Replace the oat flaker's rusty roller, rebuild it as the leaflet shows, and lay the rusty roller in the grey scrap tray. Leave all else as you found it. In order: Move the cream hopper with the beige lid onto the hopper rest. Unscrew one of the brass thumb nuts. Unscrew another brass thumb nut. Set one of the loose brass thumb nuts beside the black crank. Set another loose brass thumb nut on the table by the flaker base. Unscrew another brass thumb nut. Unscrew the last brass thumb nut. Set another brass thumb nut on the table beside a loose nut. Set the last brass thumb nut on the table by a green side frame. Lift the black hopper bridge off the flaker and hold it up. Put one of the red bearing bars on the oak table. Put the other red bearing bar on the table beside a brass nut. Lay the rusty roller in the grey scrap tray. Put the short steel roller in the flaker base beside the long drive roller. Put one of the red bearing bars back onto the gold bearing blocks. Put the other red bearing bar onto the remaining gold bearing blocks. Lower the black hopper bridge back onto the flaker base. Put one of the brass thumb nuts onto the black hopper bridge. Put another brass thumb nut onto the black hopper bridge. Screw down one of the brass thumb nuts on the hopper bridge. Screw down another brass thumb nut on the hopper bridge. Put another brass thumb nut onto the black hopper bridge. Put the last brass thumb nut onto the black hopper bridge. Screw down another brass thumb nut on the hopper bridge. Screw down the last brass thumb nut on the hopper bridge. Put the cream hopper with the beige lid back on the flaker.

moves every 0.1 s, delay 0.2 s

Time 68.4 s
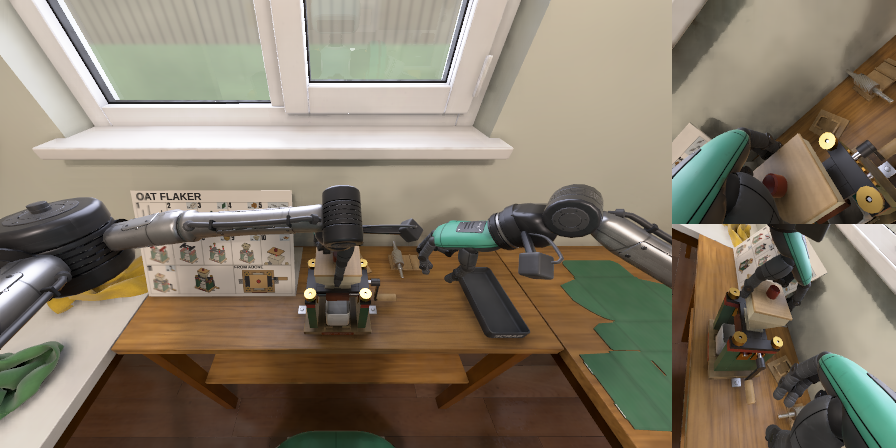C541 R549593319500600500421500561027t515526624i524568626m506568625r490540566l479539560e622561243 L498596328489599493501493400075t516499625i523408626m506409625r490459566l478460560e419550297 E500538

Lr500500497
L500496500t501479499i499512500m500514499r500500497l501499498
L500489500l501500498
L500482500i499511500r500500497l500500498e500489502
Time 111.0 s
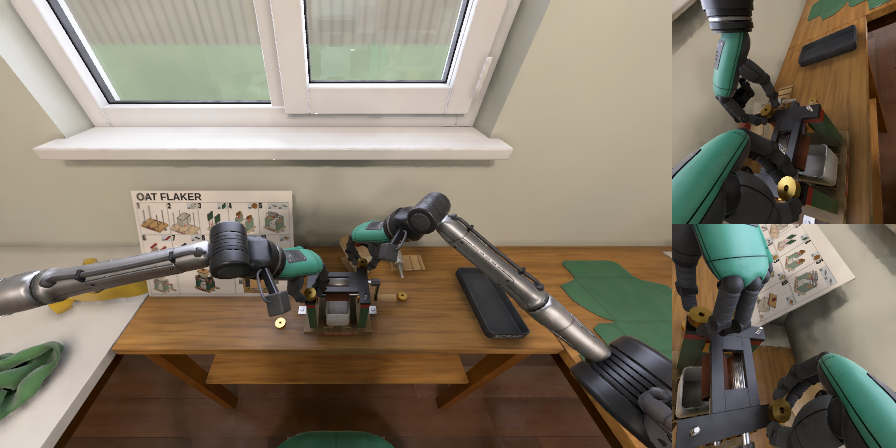C541 R514608338500600500421500561020t515530625i524565626m506564625r490541566l479539560e593585269 L484608317500600500422500438020t515471625i524436626m506435625r490460566l478461560e386555271 E500538

Rt501512497i499495499m500495498r500500497l500500498 Lt501485496i499507498m500506498r500500497l501500497
Rt502518494i499491497m500493496 Lt501483495i498508497m500508497
Rt501514496i499493498m500495497r500500497l501500497 Lt501487496i499507498m500505498r500500497l501500497
R500499500500496500500t501514496i499492498m500493498r500500497 L501499500500496500500t501487496i499507498m499506498r500500497l501500497
R500497500500488500500r500500497l501501497 L500499500500489500500t501486496e503499503
R500497500500483500500t502514496m499493498r500500497 L500498500500483500500r500500497l500500498
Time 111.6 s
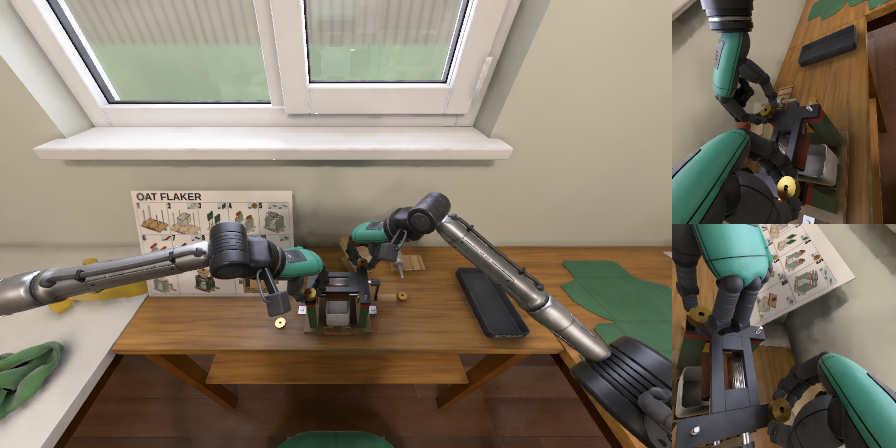C541 R514608338500600500421500561017t515531624i524564625m507563625r490540564l479539558e593585269 L484608317500600500422500438018t515469624i524437625m506436625r490460563l479461557e386555271 E500538

R500497500500481501500t501516495i499491497m499493497r500500497l500500498 L500498500500481500500t503484496i498508498m500506498r500499497l500500498
R500496499500481501500t500517494i499489496m499493496l500500498 L500497500500481500500t504483495m500506498l500500498
R500495499500481500500t498519493i499488496m500493496r500501497l500500498 L500496500500481500500t506481494i498510497m500507497r500499498l500499498
R500491499500485500500l500501498 L501490500501485500500r500499498
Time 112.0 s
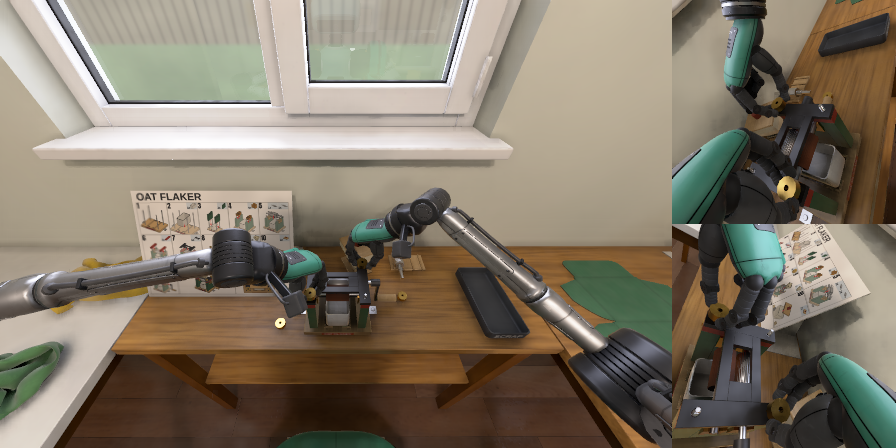C541 R514608338500600500410500543017t518531624i523565626m506561625r490540560l479540554e593583271 L484608317500600500437500423017t513469624i524437625m506437625r490460559l479461554e387556272 E500538

R500482500m500492497r500501498l500501498 L501480500m500508497
R505479495500502500500t502519494r500501498 L493479500500500500500t508481494r499499499l500499499
R514487486500511500500 L478494498499505501500
R519498480500517499500 L467511498500508501500t502487496i498509497m500502499r499499499l500499499
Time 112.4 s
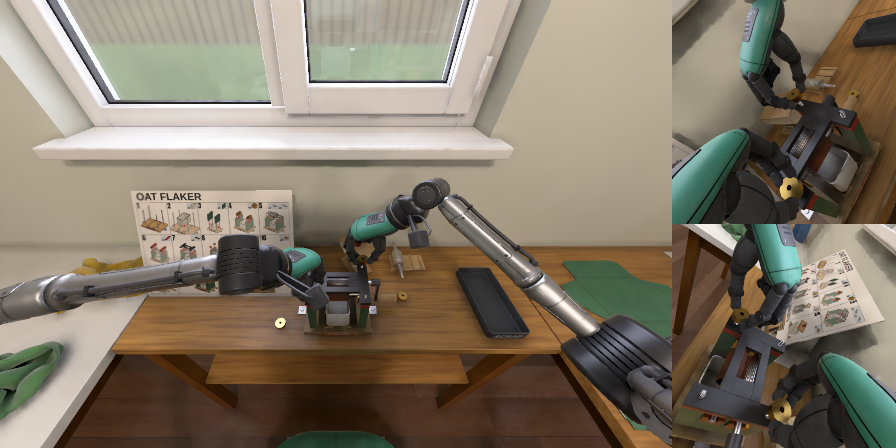C541 R514604338500600500403500523016t514532624i524564625m506562625r490541557l479541552e591581275 L484604317501600501454501411016t514469624i524437626m506438624r490459557l479460552e389557274 E500538

R519505477499518499500t503519494m500491496r499501499l500501500 L461522498500510500500r500499499l500499499
R517510477499518500500 L460529498500511500500t500486496
R516514478500519500500 L460532499500511500500t501484495i498511497m500504499
R515517479500519500500 L462534499500510500500t502482494i498512496m500505498
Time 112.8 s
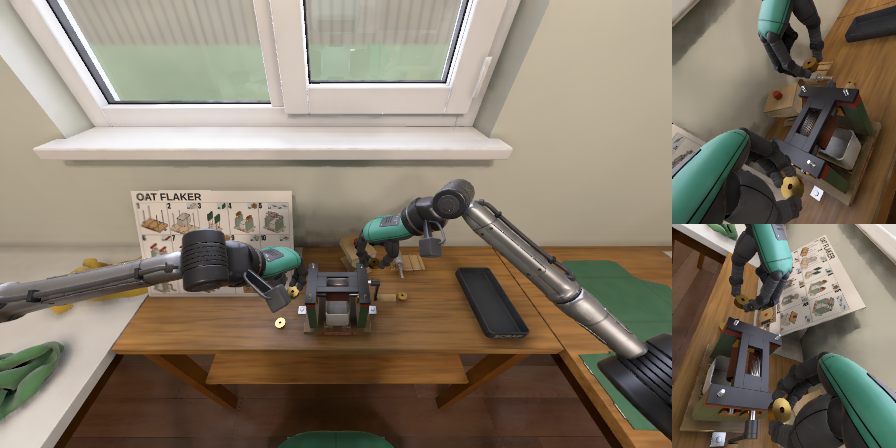C541 R521601331500600500410500543016t514532624i524564625m506562625r490542556l478541551e600580267 L471606317500600500445500417017t516469624i524436626m506438624r490458556l478459551e380553263 E500538

R513519479500518500500 L464536499500510500500m500506498
R511520480500518499500 L467538499500510500500
R510522481500518499500 L469539499500510500500
R509524482500518499500 L475537500500510500500
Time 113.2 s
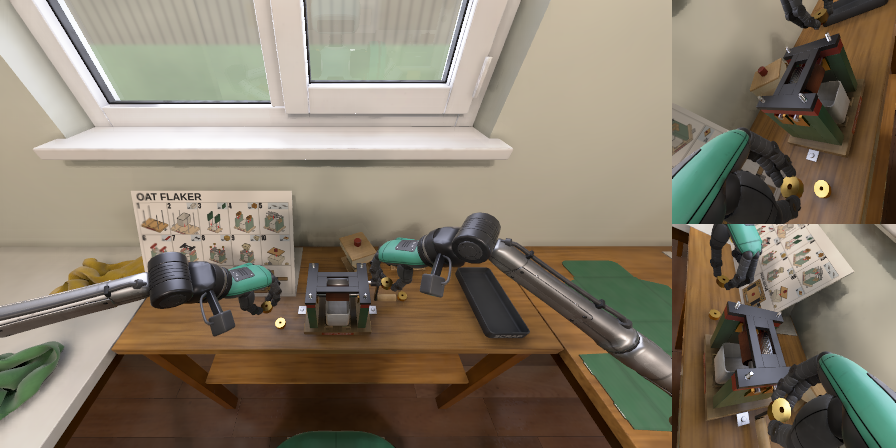C541 R527608322499600500425499566016t514532624i524564625m506562625r490543556l478542551e609580253 L455621316500600500432500426016t515468624i524436626m506438624r490457556l478458551e374549250 E500538

R507526484500518499500 L484532500500508500500
R505527486500518500500 L492527500500505500500
R504528487500518500500 L497523499
R501529490500518499500 L500516500t502488496i498509497m500502499r500499500e503504507
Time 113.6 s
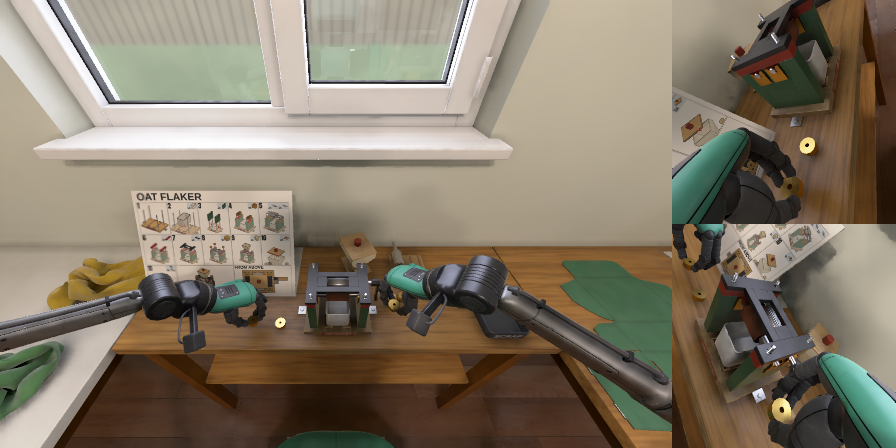C541 R531618314500600500445500584016t514532624i524564625m506562625r490543556l478542551e612580242 L445636316500600500423500436016t515468624i524436626m506438625r490457556l478458551e374550248 E500538

R498530493500518499500 L501507500
R495530498500518500500 L500504499t502484495i498509497
R494528502500517500500 Lt502482494i499510497m500503499
R494525503500512499500 Lt503480494i499511497m500504499
